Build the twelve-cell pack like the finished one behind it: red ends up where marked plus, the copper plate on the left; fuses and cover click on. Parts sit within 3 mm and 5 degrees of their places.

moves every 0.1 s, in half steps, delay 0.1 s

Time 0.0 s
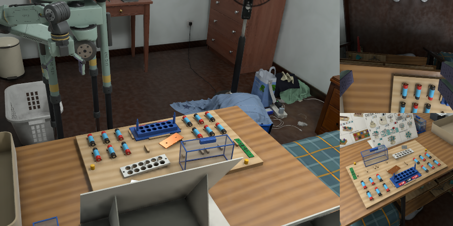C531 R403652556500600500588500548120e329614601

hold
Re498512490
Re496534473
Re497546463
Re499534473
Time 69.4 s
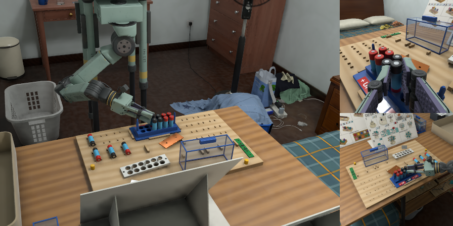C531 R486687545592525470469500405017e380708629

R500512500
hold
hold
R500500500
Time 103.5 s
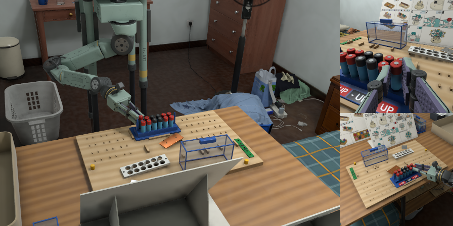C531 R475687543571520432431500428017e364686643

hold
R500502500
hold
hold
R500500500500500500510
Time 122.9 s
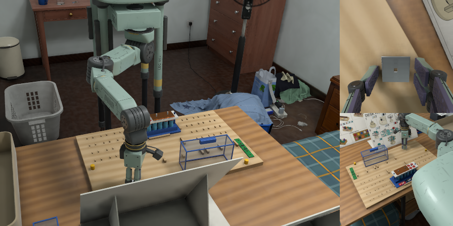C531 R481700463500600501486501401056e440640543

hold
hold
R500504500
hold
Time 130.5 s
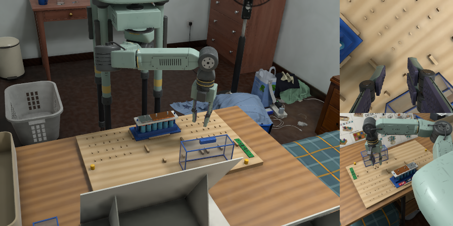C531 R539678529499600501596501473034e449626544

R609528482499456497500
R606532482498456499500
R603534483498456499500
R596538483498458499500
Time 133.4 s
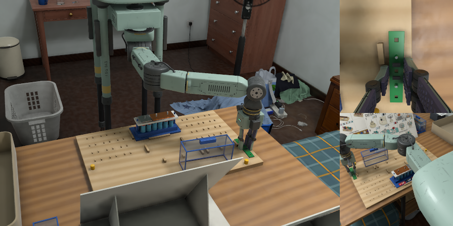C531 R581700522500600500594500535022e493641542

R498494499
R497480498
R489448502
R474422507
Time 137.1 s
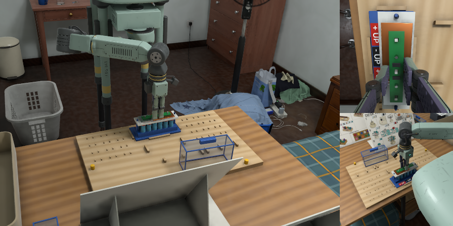C531 R494681542500600500540500409021e408621569

hold
R500502500500500500510
R503496499500500500509
R513474494
R529450485
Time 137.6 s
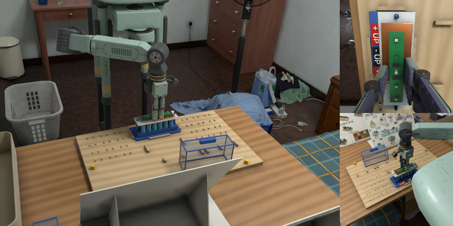C531 R494680542500600500540500409028e408622569

R556440472e557486455
R582440457500500500496e583492437
R599452449e600486436
R605462446e609480444
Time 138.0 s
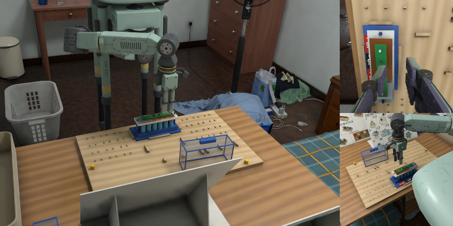C531 R505669536500600500541500409027e419618561

R607472447
R608480445
R612488443
R613496442
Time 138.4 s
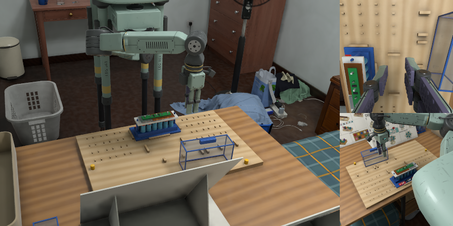C531 R528662525500600501540501409027e443615550

R613506442
R606516444
R608528443
R604542445
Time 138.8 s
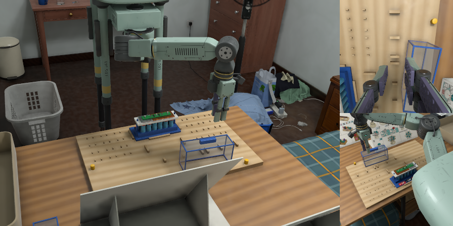C531 R552662513499600501540501409027e470617545

R595560451
R583576455
R563590464
R541594476
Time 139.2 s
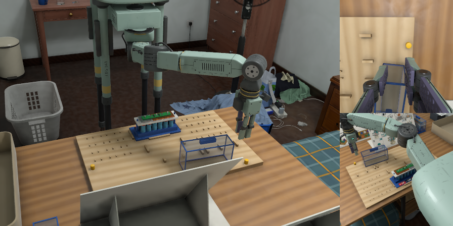C531 R571672504499600501540501409027e495626546

R523580486
R509556494
R502532497
hold
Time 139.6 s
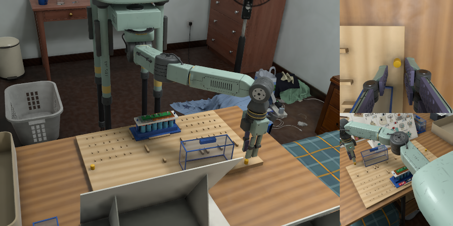C531 R579690500500600501540501409027e502635546

hold
hold
R498520499
R498540499
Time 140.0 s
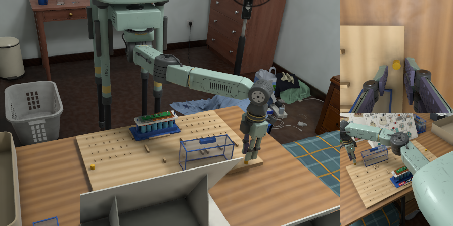C531 R579692499500600500540500409027e502636546

R498540499
R500524500
R500512500
R500504500500500500474
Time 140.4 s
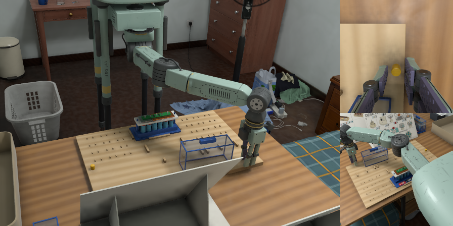C531 R579698499500600500540500409027e501639545

hold
hold
hold
hold
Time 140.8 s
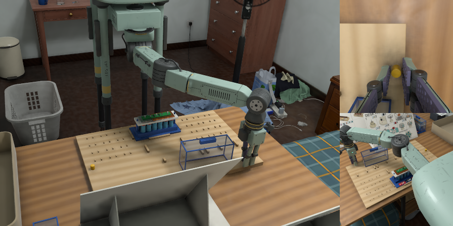C531 R579699499500600500540500408015e501639545

hold
hold
hold
R500498500
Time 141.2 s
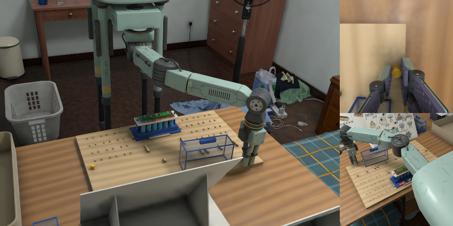C531 R579699499500600500540500409013e501639545

R500490500
R500476500
R493444503
R483412508
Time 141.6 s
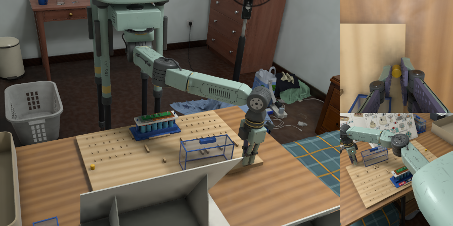C531 R579697499500600500540500409013e501638545

R463398517
R442396525
R422406533
R408418541
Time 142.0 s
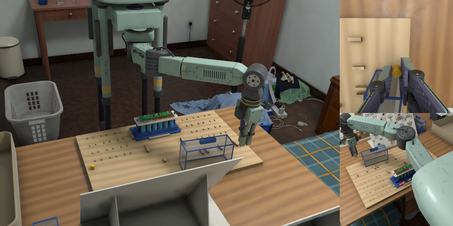C531 R571676502500600499540499409013e492627544

R397434546
R393448548
R388460550
R384470552
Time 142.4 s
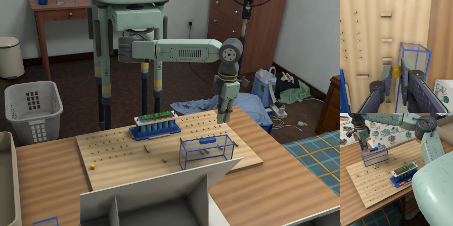C531 R550661512500600499540499409013e467617545

R383480554
R380490554
R379500553
R381510553
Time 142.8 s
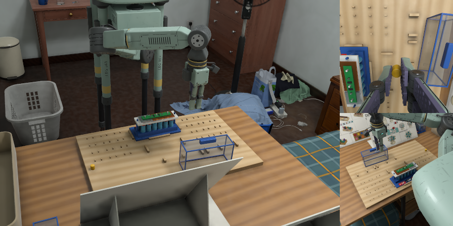C531 R525656523500600499540499409013e440613552

R384526552
R387540551
R404556543
R423570536
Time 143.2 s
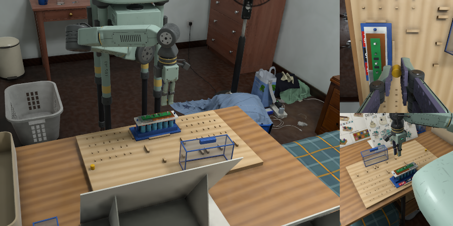C531 R503660533500600499540499409013e416617564

R453570522
R477556509
R493530503
hold
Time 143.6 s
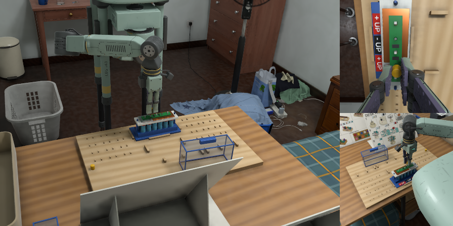C531 R488675540500600500540500409013e404626570

R500500500
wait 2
R500502500
R497506501
R497508501
